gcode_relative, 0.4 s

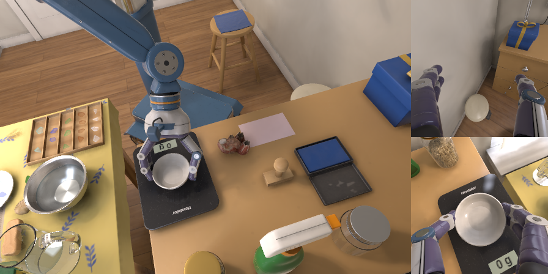R 496 -578 60, 23 -53 -81, -92 -39 -1, 74, tips 0 -46 146, 12 44 146, -12 47 146. L 630 230 188, 82 -21 -53, -31 -94 -11, 126, tips 0 75 145, 12 -74 147, -12 -74 147. Camera 731 -732 556, -35 44 -82, 87 49 -11

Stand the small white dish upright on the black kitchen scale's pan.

T1 G91 G1 X-2.8 Y-2.5 Z-17.0 A0.0 B0.0 C0.0 S59.6
T2 G91 G1 X0.0 Y-0.1 Z0.0
